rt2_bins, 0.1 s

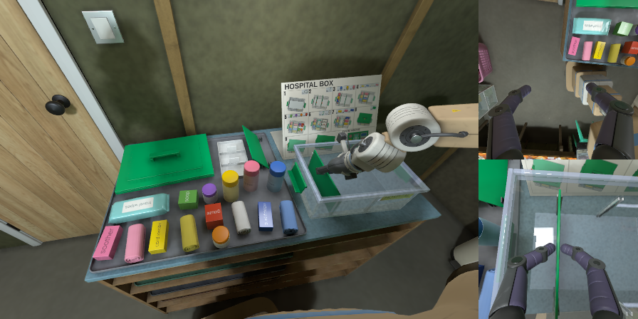R 407 -430 104, 49 -12 -86, -20 -98 2, 7, tips 0 -13 145, 0 11 145. L 368 350 384, 0 0 -100, 0 -100 0, 91, tips 0 54 146, 0 -53 147. Base. Head -18 46. Camera 96 -26 598, 66 -21 -72, -31 -95 0

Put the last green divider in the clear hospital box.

0 128 128 128 128 128 128 228 128 128 128 128 128 128 128 128 128 128 128 128 70 128 128 128 128 128 128 128 128 128 128 128
